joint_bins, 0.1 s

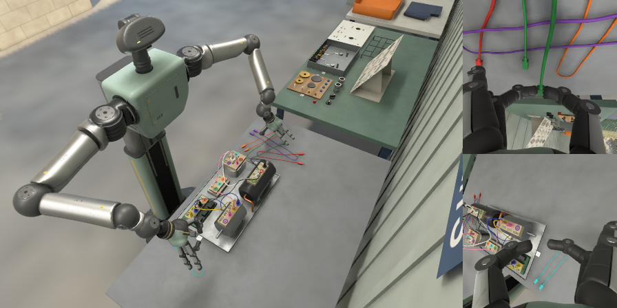R joints 81 85 -87 116 -47 10 -168, 521 -322 249, 40 49 -77, 42 -85 -32, 22, tips 0 -21 129, 23 101 131, 0 19 130, -23 103 129. L joints 80 73 -116 111 -55 -44 100, 443 488 55, 29 38 -88, -90 42 -11, 6, tips 0 14 128, 23 -90 139, 0 -10 130, -23 -89 140. Torso joints 819. Base. Camera 905 -640 1247, -38 54 -75, 84 55 -4

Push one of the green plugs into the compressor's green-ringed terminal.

128 128 128 128 128 128 128 44 128 128 128 128 128 128 128 128 128 128 128 128 133 136 135 141 122 133 130 0 128 127 127 128 130 129 128 129 127 128 128 128 128 128 128 128
